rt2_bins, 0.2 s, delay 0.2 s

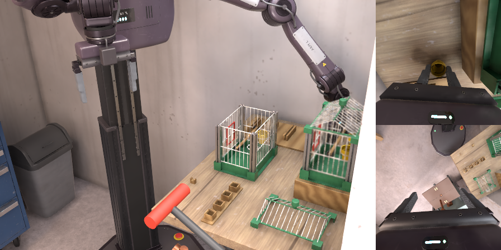R 405 -182 478, 0 0 -100, 0 100 0, 110. L 347 626 40, 0 0 -100, 26 -97 0, 39. Base. Camera 1309 -436 863, -79 40 -47, 47 88 -4

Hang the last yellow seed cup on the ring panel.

0 128 128 128 128 128 128 0 117 125 152 128 128 137 179 128 128 128
